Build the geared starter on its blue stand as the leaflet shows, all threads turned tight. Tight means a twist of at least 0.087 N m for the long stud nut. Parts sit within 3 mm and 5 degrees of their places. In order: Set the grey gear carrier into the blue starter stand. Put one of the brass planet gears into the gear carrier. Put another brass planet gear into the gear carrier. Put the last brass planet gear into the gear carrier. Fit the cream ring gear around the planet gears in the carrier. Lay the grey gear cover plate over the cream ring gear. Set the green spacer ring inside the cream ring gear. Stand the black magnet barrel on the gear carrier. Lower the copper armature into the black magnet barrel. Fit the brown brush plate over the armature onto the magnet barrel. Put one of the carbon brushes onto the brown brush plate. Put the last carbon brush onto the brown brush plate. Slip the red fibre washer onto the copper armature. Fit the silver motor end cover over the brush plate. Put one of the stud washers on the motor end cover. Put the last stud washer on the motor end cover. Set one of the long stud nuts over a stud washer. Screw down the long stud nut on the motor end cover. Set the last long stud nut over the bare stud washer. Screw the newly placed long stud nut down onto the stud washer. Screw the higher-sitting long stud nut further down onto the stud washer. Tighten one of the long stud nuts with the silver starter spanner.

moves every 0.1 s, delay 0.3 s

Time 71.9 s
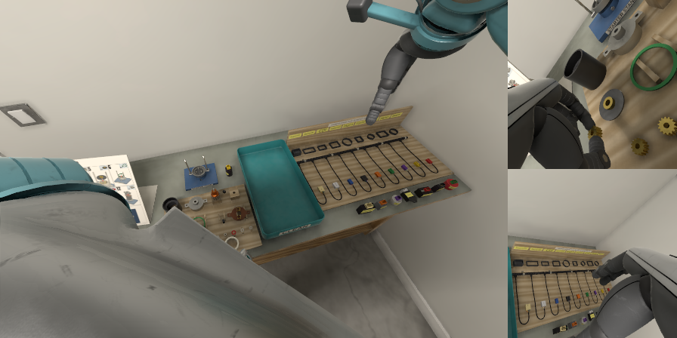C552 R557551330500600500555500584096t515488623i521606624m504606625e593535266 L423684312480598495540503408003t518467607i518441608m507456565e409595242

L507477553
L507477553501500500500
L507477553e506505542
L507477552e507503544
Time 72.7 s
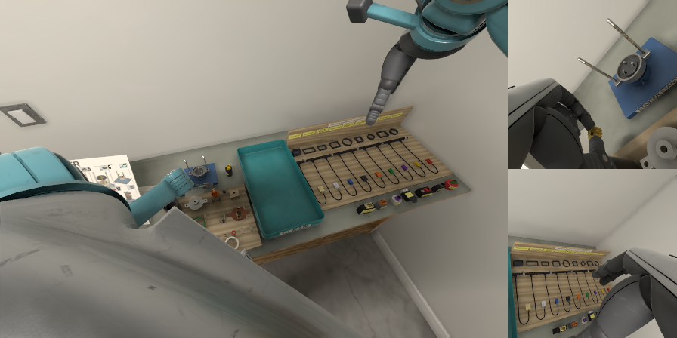C552 R557551330500600500555500584096t515488623i521606624m504606625e594535266 L429665356479598495541504409003t518467607i518441608m507456567e411601275

L506490549
L504512531
L502534512
L501546501
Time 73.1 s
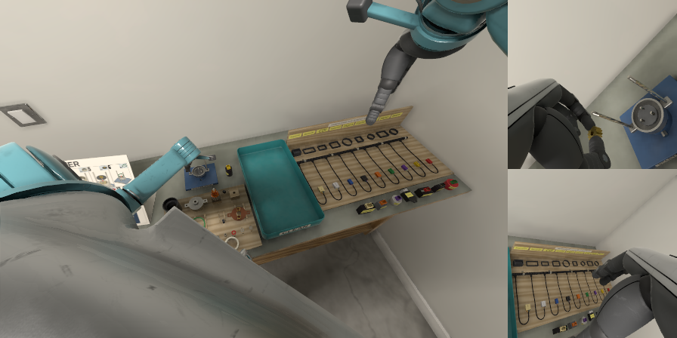C552 R557551330500600500555500584096t515488623i521606624m504606625e594535266 L432656378479598495542505409003t518467607i518441608m507456567e418601293

L501547499t501498499i501504498
L501540499m500500499
L500531499t501496499i501505498
L500517499t500496498m500500498
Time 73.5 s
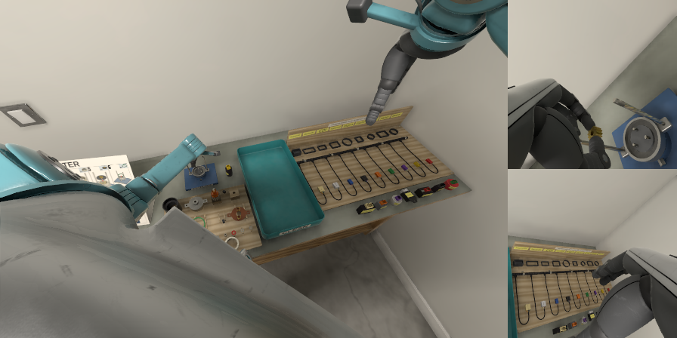C552 R557551330500600500555500584096t515488623i521606624m504606625e594535266 L433666386479598495542504409003t518467607i518441608m507456567e426602300

L500506499t500497498i501504498
Lt500498499i500503499m499500500
Lm500500501
Lm500500502
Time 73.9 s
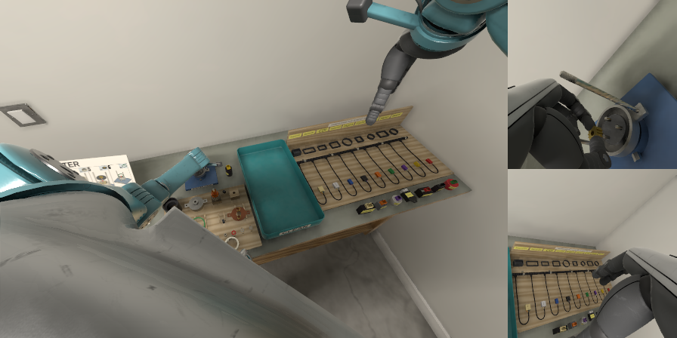C552 R557551330500600500555500584096t515488623i521606624m504606625e593535266 L433679386479598495542505409003t518467607i519442608m507456566e432603302

L500501500
L500503500
L500505500
L500504500
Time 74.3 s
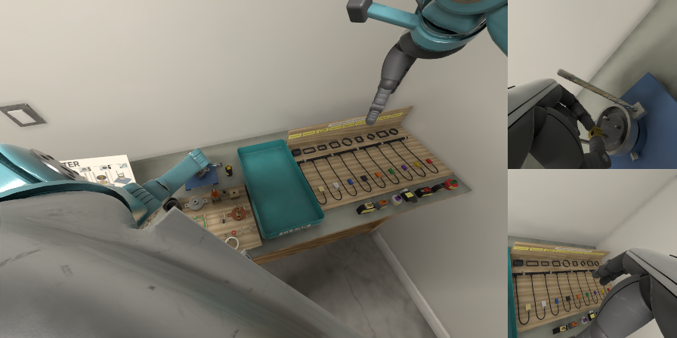C552 R557551330500600500555500584096t515488623i521606624m504606625e594535266 L433679386479598496542505409003t518467607i518441608m506456566e432603302

L499503500
L499502501
L499501501
L499501501
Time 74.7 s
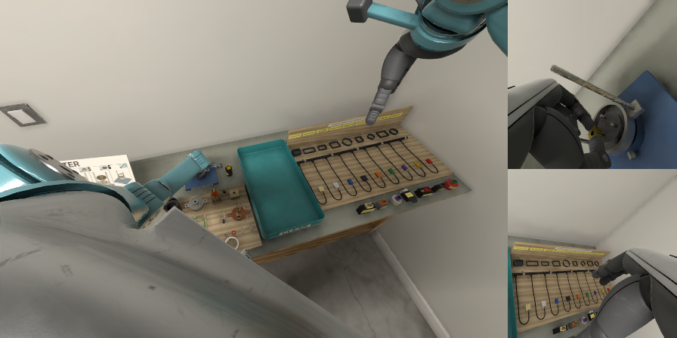C552 R557551330500600500555500584096t515488623i521606624m504606625e594535266 L433681386479598496542505409003t518467607i518441608m506456567e433603302

hold
L499501500
hold
L500501500
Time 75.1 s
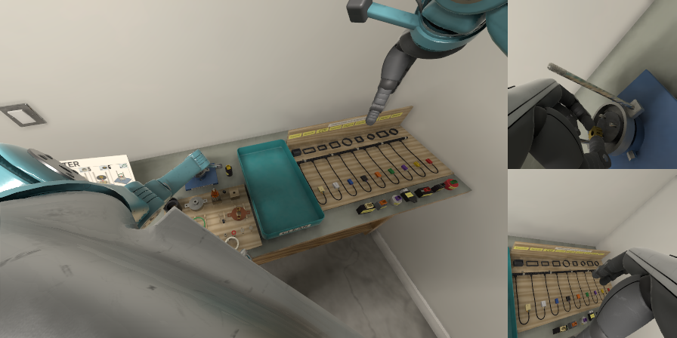C552 R557551330500600500555500584096t515488623i521606624m504606625e594535266 L433682386479598496542505409003t518467607i518441608m506456567e434603303

L501502500
L501504500
hold
L500502500
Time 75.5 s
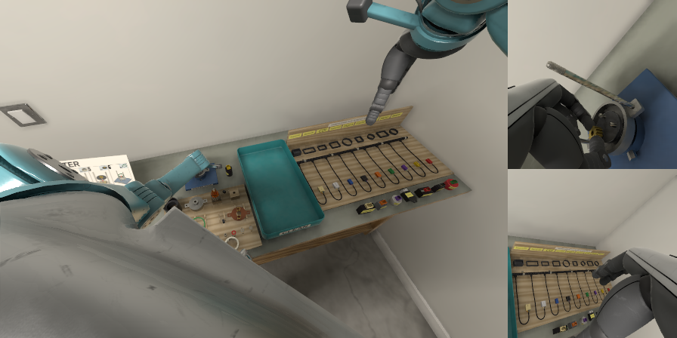C552 R557551330500600500555500584096t515488623i521606624m504606625e594535266 L433682386479598496542505409003t518467607i518441608m506456567e434603303

hold
hold
Lt500499499i501503498m500500501
Lt500499500i500501500
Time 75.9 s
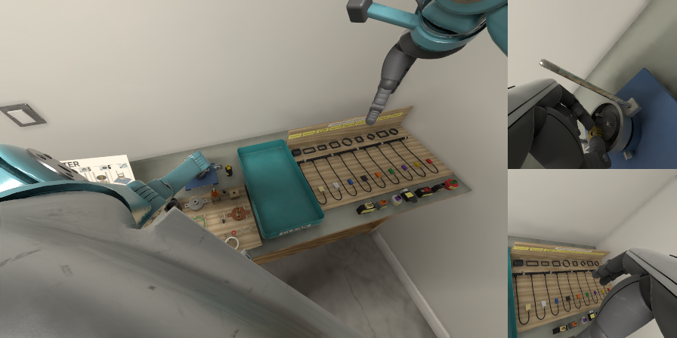C552 R557551330500600500555500584096t515488623i521606624m504606625e594535266 L433683386479598496542505409003t518467607i518441608m506456567e435603303

Lt500501500i500499500m500500499
Lt500502500i500499500m500500499
Lt500503500i500498499
Lt500503501i500498500
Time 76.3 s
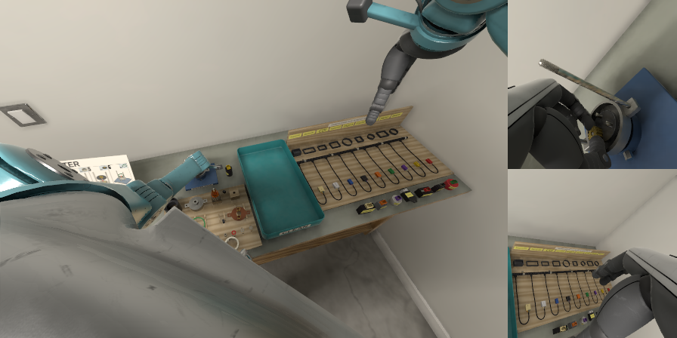C552 R557551330500600500555500584096t515488623i521606624m504606625e594535266 L433683386479598496542505409003t518467607i518441609m506456568e435603303

Lt500504501i499497500
Lt500504500
Lt500504500
hold
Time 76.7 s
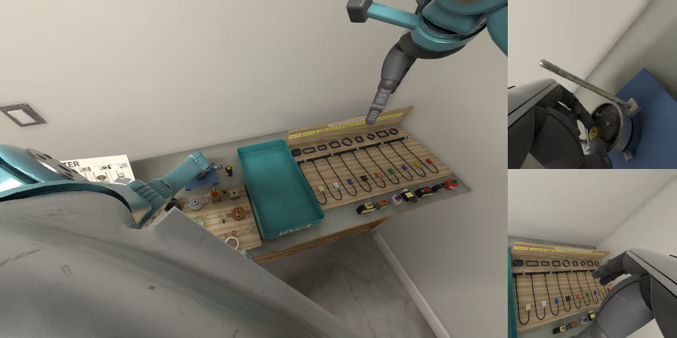C552 R557551330500600500555500584096t515488623i521606624m504606625e594535266 L433683386479598496542505409007t518469606i518439608m506456567e435603304

Lt500503501
L500500500
L500499500
L500495500
L500489499t500501501
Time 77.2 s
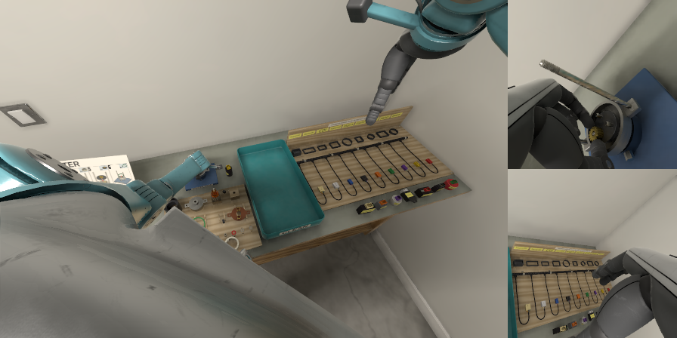C552 R557551330500600500555500584096t515488623i521606624m504606625e594535266 L433683386479598496542505409011t518473606i518437609m506456567e435603304

L500479500t500498500i500499499m500500502
L500470500t500496499m500500505
L500459500m500500506e478495495
L499452501t500498500m500500505
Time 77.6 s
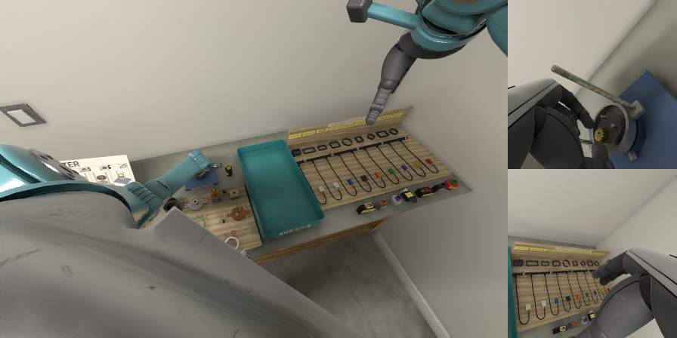C552 R557551330500600500555500584096t515488623i521606624m504606625e593535266 L433680386479598496542505409013t518474607i518437609m506456567e433603302

L500457500
L500469500499500500500m500500502
L500484500
hold
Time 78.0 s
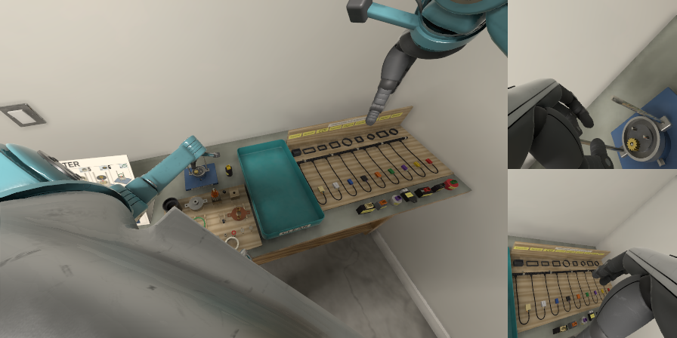C552 R557551330500600500555500584096t515488623i521606624m504606625e594535266 L433663386479598496542505409009t518471606i518436608m506456573e425601300

hold
hold
hold
L503503491501498499500t500502500i500498500
L506507479501496499500
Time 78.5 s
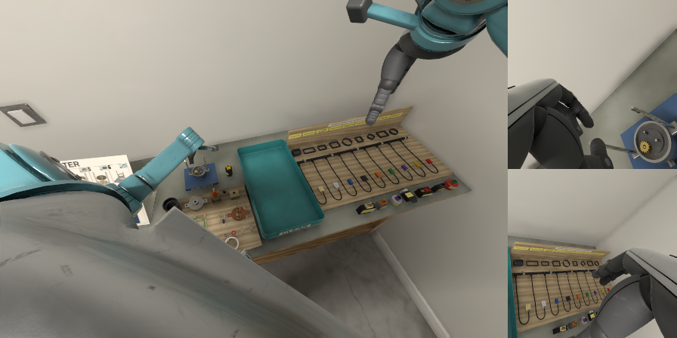C552 R557551330500600500555500584096t515488623i521606624m504606625e594535266 L433657386479598495542504409009t518470607i518436608m507456574e422600300

L509512466501493498500
L511515457502491498500
L510517452502490497500
L509518451502490497500
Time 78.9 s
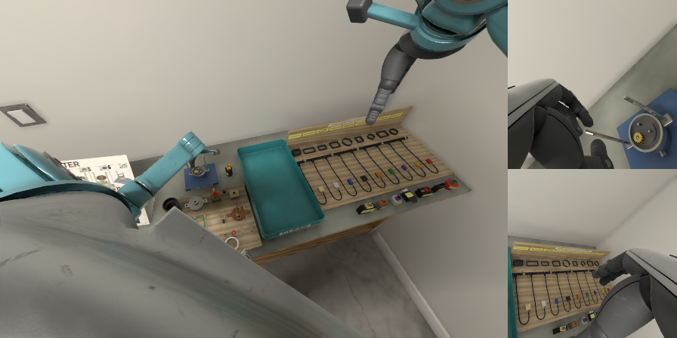C552 R557551330500600500555500584096t515488623i521606624m504606625e594535266 L435658380480598495545505411011t518472607i518434608m506456574e422601296

L507518451502489497500
L504518450502489498500e501505461
L502518450502489498500e499502461
L499518449502490497500
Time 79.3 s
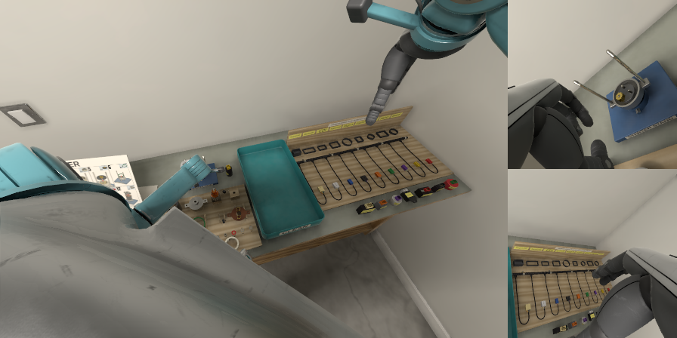C552 R557551330500600500555500584096t515488623i521606624m504606625e594535266 L439665361485599496558505418012t518472607i518434608m506456574e423606282

L497518450502490497500
L495517450502489497500e500495461
L493517451502489497500e491491469
L490518451502490497500e487488472
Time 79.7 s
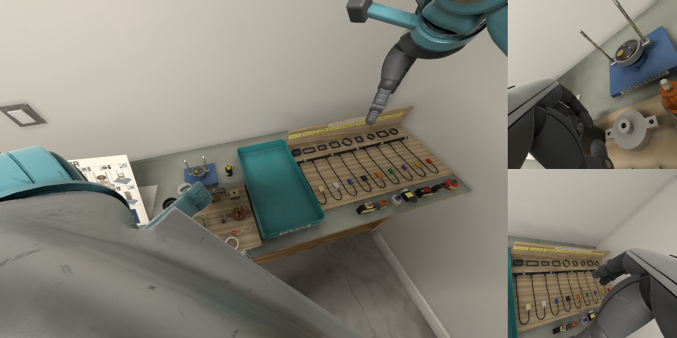C552 R557551330500600500555500584096t515488623i521606624m504606625e594535266 L439673340490599498570506428012t518472607i518434608m506456574e423608265

L488518452502490497500e484486477
L487516454502491497500e487487478
L489513463501492498500e489489485
L492509474501494499500e490492493
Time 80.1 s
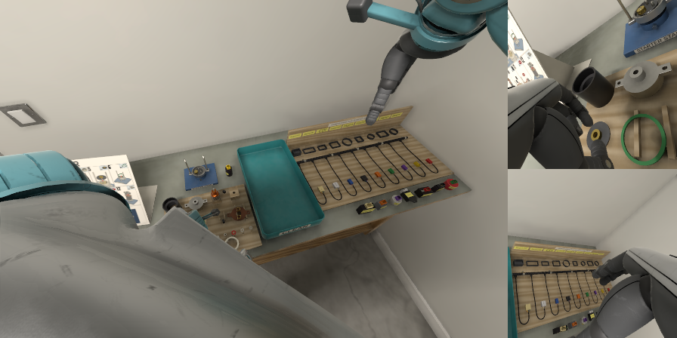C552 R557551330500600500555500584096t515488623i521606624m504606625e594535266 L436680319494600500580504440012t518472607i518434608m506456574e420604250

L495505487e493495499
L498502496
hold
hold
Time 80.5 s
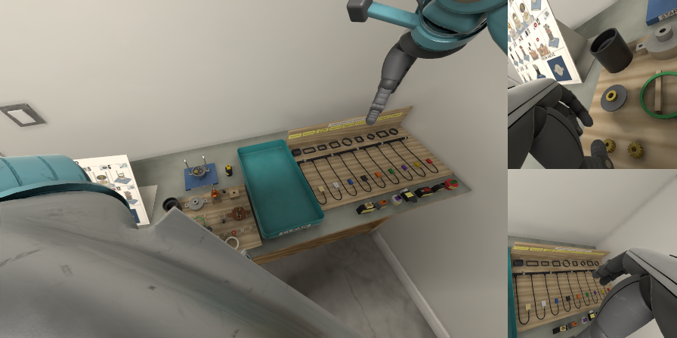C552 R557551330500600500555500584096t515488623i521606624m504606625e593535266 L432685305497600502586504449012t518472607i518434608m506456574e415599244

L500507500
L500515500
L500520500
L500519500
L500514500
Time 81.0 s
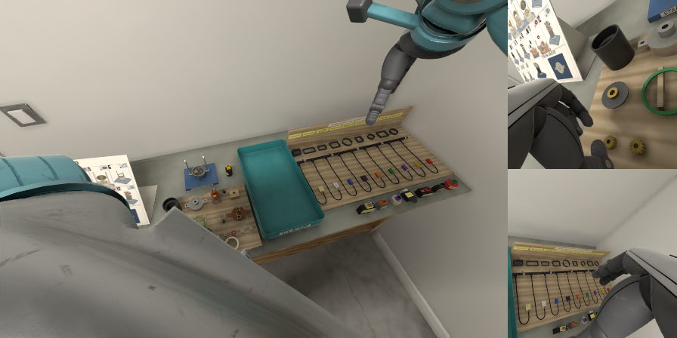C552 R557551330500600500555500584096t515488623i521606624m504606625e593535266 L432686305497600502586504449012t518472607i518434608m506456574e415599244

L500509500
hold
hold
Lt500501500
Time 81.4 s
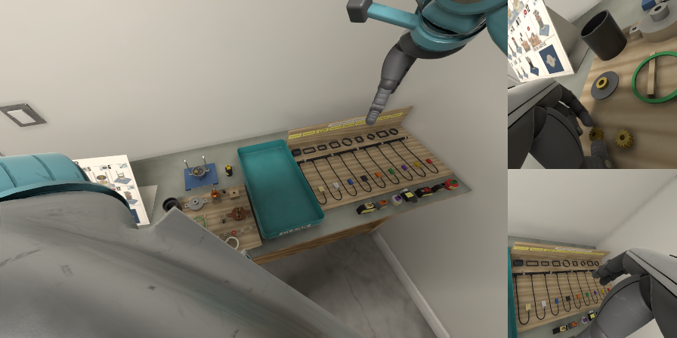C552 R557551330500600500555500584096t515488623i521606624m504606625e593535266 L432694305497600502586504449012t518472607i518434608m506456574e418602246

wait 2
Lt500496500i501505500
Li500505500
Li500505500
Lt500497500i500505500
Li501505500
